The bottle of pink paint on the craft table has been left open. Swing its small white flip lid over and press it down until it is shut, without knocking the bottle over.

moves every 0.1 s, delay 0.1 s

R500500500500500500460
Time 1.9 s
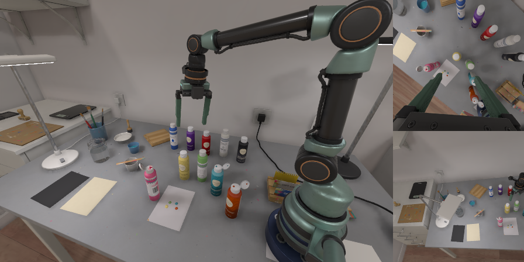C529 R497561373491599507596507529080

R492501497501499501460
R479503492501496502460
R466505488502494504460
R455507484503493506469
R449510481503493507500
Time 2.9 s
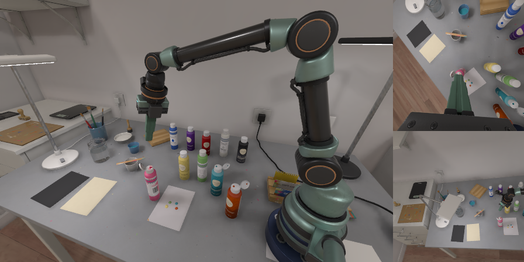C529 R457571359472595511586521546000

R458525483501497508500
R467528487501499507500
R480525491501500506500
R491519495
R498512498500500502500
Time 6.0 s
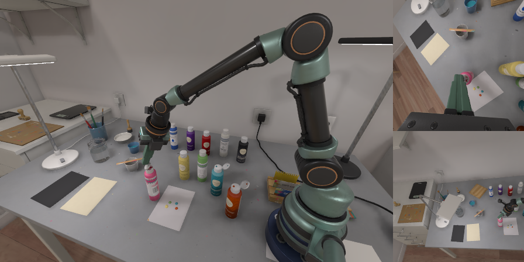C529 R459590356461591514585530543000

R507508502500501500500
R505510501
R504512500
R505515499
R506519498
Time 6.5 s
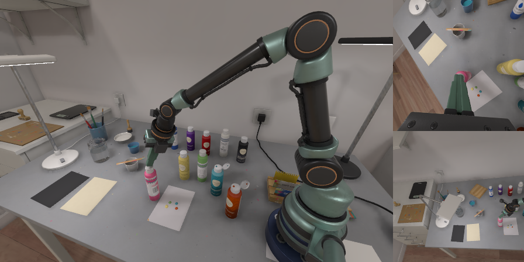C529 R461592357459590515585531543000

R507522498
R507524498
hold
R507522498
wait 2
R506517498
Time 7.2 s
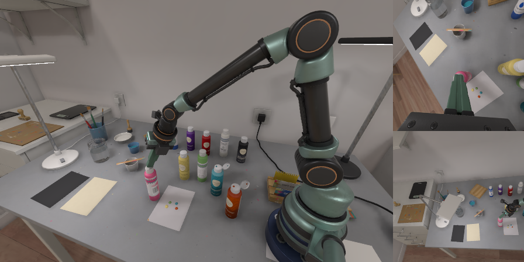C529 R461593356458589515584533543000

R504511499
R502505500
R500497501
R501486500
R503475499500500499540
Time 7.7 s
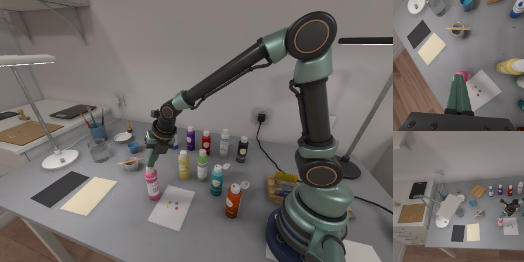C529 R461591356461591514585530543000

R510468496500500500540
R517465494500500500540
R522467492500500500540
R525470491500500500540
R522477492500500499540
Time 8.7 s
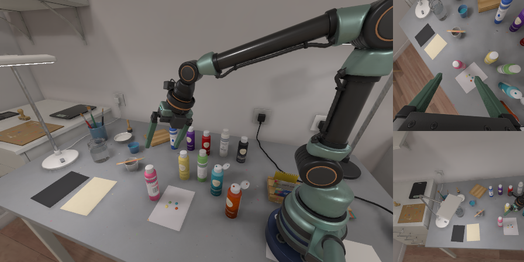C529 R475569351461591514585530543080

hold
hold
hold
hold
hold
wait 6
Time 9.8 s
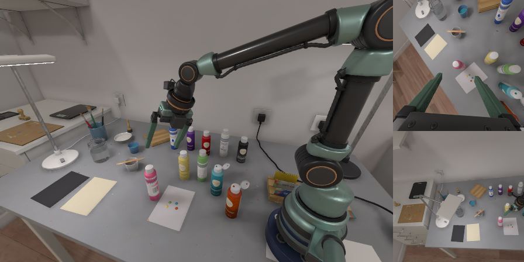C529 R475569351461591514585530543080

hold
hold
hold
hold
hold
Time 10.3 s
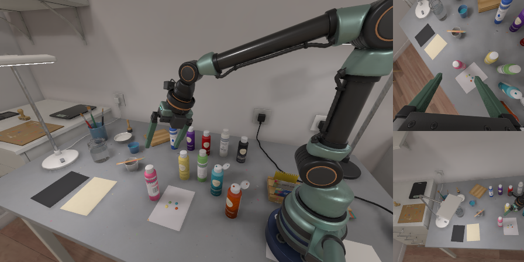C529 R475569351461591514585530543080

done
